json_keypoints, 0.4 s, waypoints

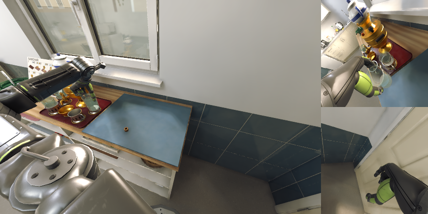R 339 -440 304, -1 -1 -100, 88 -48 0, 38, tips 15 10 124, 15 84 125, 6 43 74, -10 40 66, -22 39 60. L 252 688 188, -1 0 -100, 20 -98 0, 60, tips 15 -10 125, 24 -85 126, 6 -85 125, -10 -43 56, -22 -42 51. Base. Head 37 40. Camera 87 52 552, 61 46 -64, 60 -80 0
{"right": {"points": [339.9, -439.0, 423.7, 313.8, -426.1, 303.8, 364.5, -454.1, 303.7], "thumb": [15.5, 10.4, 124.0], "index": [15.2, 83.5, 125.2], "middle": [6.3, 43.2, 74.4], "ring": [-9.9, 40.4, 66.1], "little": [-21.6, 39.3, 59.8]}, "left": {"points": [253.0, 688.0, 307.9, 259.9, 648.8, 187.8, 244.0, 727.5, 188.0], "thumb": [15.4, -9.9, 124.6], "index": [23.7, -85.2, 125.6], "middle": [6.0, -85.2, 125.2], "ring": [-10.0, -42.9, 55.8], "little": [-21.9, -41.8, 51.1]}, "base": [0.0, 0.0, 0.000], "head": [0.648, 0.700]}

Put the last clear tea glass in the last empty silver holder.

{"right": {"points": [339.9, -438.3, 423.9, 313.7, -425.4, 304.0, 364.6, -453.5, 303.9], "thumb": [15.4, 10.5, 124.0], "index": [15.4, 83.2, 125.2], "middle": [6.4, 43.2, 74.6], "ring": [-9.9, 40.5, 65.6], "little": [-21.4, 39.3, 59.9]}, "left": {"points": [168.9, 812.2, 284.4, 185.0, 784.6, 164.2, 150.7, 840.5, 164.6], "thumb": [16.5, -39.1, 119.6], "index": [22.5, -70.0, 124.6], "middle": [5.5, -68.9, 122.3], "ring": [-10.1, -43.2, 55.6], "little": [-21.2, -40.9, 51.7]}, "base": [0.0, 0.1, 0.000]}
